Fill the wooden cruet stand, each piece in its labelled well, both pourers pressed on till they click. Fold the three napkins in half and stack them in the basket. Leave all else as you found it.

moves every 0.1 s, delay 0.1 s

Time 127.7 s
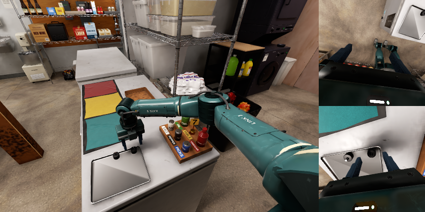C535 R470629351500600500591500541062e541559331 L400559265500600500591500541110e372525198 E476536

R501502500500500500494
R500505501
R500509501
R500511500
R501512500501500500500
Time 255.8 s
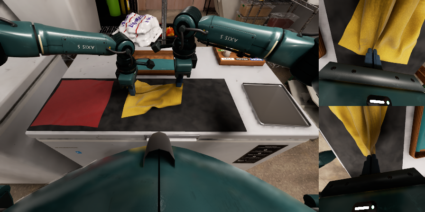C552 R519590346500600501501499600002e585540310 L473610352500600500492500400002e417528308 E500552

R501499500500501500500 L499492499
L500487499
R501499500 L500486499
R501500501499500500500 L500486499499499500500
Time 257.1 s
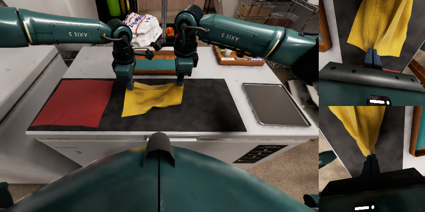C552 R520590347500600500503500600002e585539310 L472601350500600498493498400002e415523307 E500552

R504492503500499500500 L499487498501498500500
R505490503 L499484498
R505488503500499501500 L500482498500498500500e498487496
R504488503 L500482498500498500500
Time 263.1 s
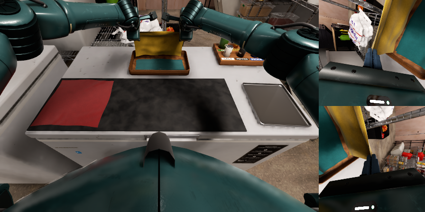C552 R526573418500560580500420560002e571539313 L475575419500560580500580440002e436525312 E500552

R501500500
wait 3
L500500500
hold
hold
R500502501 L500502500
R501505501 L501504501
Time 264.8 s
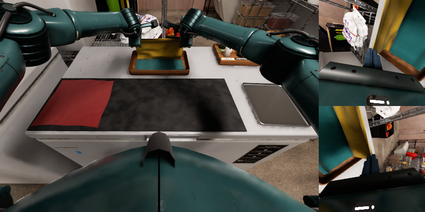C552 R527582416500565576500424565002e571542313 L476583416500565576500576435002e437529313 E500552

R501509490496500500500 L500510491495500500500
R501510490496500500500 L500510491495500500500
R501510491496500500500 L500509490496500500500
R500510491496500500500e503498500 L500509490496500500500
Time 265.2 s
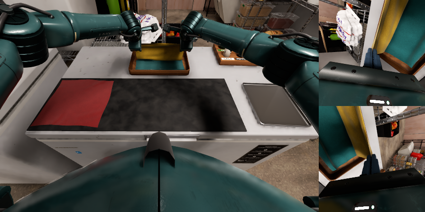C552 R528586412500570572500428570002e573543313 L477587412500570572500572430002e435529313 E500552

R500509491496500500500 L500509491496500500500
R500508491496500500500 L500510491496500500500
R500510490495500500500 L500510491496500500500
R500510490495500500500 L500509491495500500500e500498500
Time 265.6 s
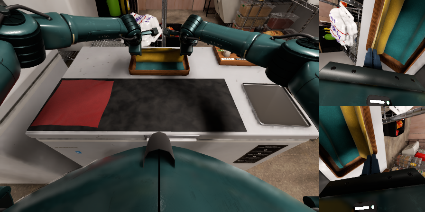C552 R528590408500574567500433574002e574543312 L476591408500574567500567426002e434530313 E500552

R501509490495500500500 L500509490495500500500
R501509490495500500500 L501509490495500500500
R500509490495500500500 L500509490495500500500
R500509490495500500500 L500509490494500500500
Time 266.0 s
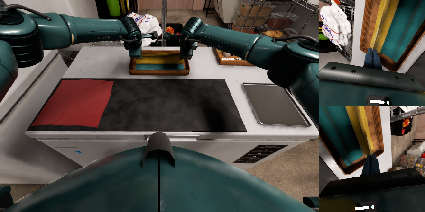C552 R528594404500579562500438579002e576544312 L477595404500579562500562421002e433529312 E500552

R500509490494500500500 L500509489494500500500
R501509490494501500500 L500509489494500500500
R500509490494501500500 L500509490494500500500
R500509489494500500500 L500509490494500500500
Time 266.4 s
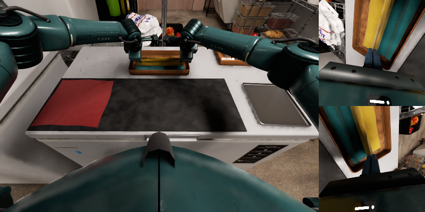C552 R528597400500583555501445583002e576545312 L477599400500584555500555416002e433530312 E500552

R500509489494500500500 L500509490494500500500
R501509490494500500500 L500509489494500500500
R500508490494500500500 L500508490494500500500
R500507491495500500500 L500507492495500500500
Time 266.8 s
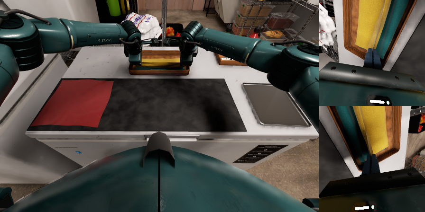C552 R528601395500588548500452588002e576546312 L477603395501588548500548412002e432532312 E500552

R500505493496500500500 L500506494496500500500
R500504496497500500500 L500505495497500500500
R500502498 L500503497
R500501499
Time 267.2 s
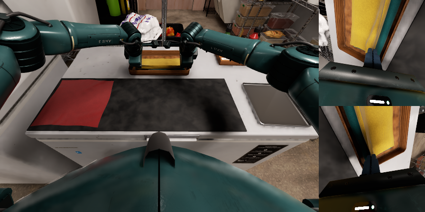C552 R528603393500590544500456590002e576546311 L477605393501590544500544410002e432532313 E500552

hold
hold
hold
R500500500500500500512 L500500500500500500512
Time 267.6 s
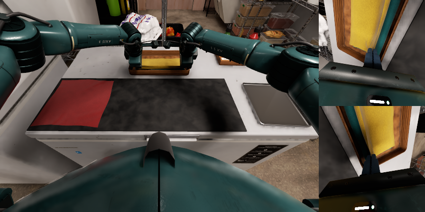C552 R528603393500590544500456590002e576546311 L477605393500590544500544410002e432532312 E500552

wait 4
R500500500
hold
hold
R500497498 L500497498
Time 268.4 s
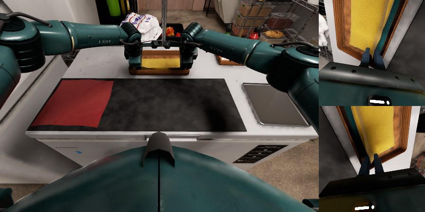C552 R528603393500590544500456590014e576546311 L477605393500590544500544410014e432532312 E500552

R500494496 L500493496
R500490495 L500490495
R500488494 L501488494
R500487493 L501487493500500501500
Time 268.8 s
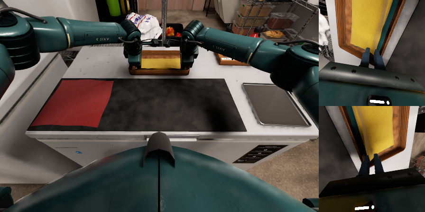C552 R528599391500590544500456590014e579545311 L477601391500590544500544410014e430530312 E500552

R500487493 L500486493
R500486495499500500500 L500486494
R500486495 L501486495
R500486495 L501486496
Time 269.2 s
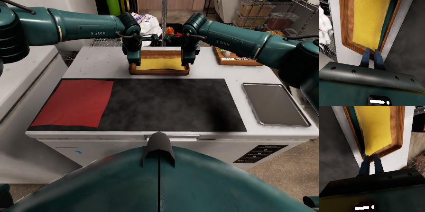C552 R528594389500590543500457590014e581542311 L477595389500590544499544410014e428525311 E500552

R500486496 L500486496499500500500
R500486496499500500500 L500486495
R500486496 L500486496
R500488496 L500488496499499500500
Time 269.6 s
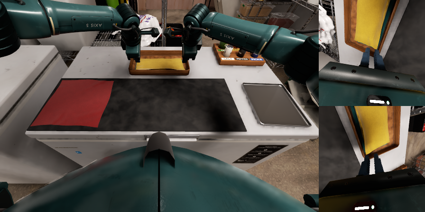C552 R528588387500590543500457590014e582539311 L477589387500590543499543410014e426522310 E500552

R500489497 L500490496
R500492498 L501492497
R500494498 L500494498
hold
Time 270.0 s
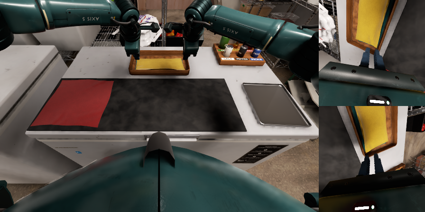C552 R528584386500590543500457590014e583537310 L477585386499591542500543409014e426520310 E500552

hold
hold
B500501500
B500504500
B500508500
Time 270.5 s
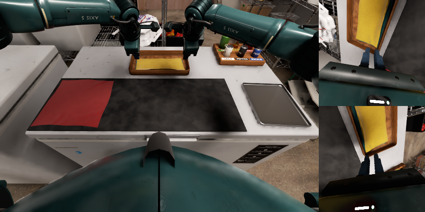C552 R528584385500590543500457590014e583537310 L477585386499591542500542409014e426520310 E500552

B500512500
B500516500
B500520500
B500524500
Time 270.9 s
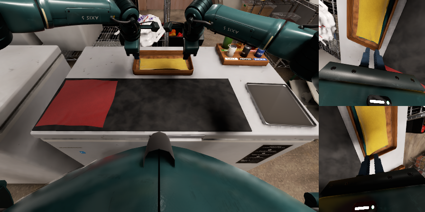C552 R528584385500590543500457590014e583537310 L477585386499591542500542409014e426520310 E500552

B500528500
B500530500
B500533500
B500535500
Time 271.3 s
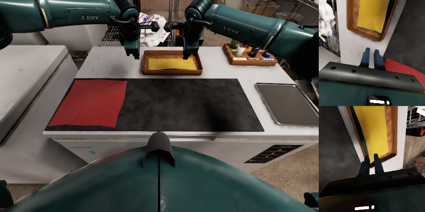C552 R528584385500590543500457590014e583537310 L477585386499591542500542409014e426520310 E500552

B500537500
B500538500
B500539500
B500539500
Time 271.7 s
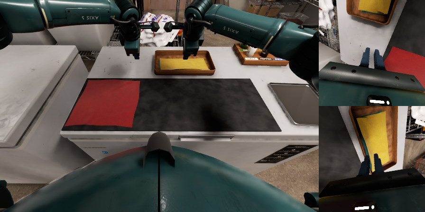C552 R528584385500590543500457590014e583537310 L477585386499591542500542409014e426520310 E500552

B500539500
B500539500
B500538500
B500537500
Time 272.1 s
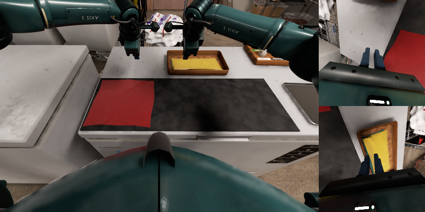C552 R528584385500590543500457590014e583537310 L477585386499591542500543409014e426520310 E500552

B500534500
B500532500
B500529500
B500526500
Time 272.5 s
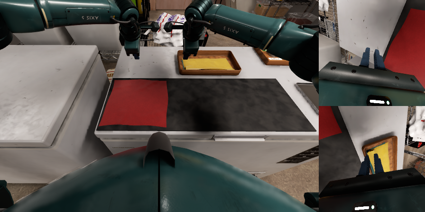C552 R528584385500590543500457590014e583537310 L477585386499591543500543409014e426520310 E500552

B500523500
B500519500
B500516500
B500511500
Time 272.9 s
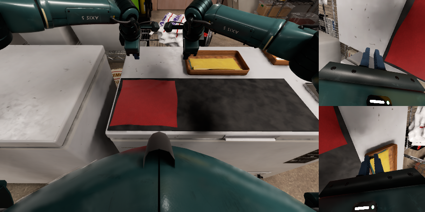C552 R528584385500590543500457590014e583537310 L477585386499591543500543409014e426520310 E500552

B500507500
hold
hold
hold
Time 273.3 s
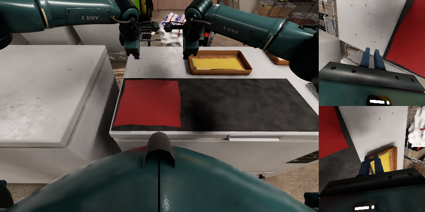C552 R528584385500590543500457590014e583537310 L477585386499591542500543409014e426520310 E500552

R498501492498500500522 L498501492498500500522
R495502483495500500500 L495502483495500500500
R493503473492500500500 L492503474492501500500
R491504468490501500500 L491504468489501500500
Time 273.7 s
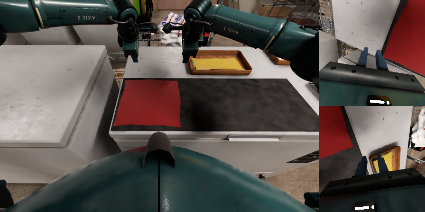C552 R527585379500593537500463593036e584537310 L475586379499593537500537407032e422519308 E500552

R490505465489501501500 L490504466489500500500
R490504465489500501500 L490505465489500500500
R491504465489500500500 L490505465488501500500
R490504465489501500500 L490504465488501500500
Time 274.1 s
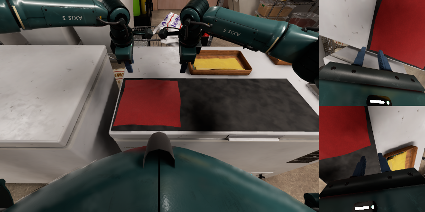C552 R523586364500598522501478598036e585538310 L471588365500598521499521402036e415518306 E500552

R490504464489501500500 L490504466488501500500
R490504466489500501500 L490504467489500500500
R492506470489500501500 L492506471490500500500
R493509475490500500500 L494509476491501500500
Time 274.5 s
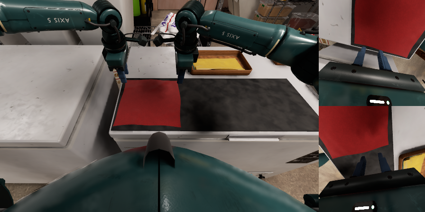C552 R519588350500600507502493600036e585540310 L467590351500600506499506400036e409519303 E500552

R495515483494500500500 L496515484493501500500
R497520490497500500500 L497520491e499506501
R499520495 L498519496
R500514499499500500500 L499514499499500500500
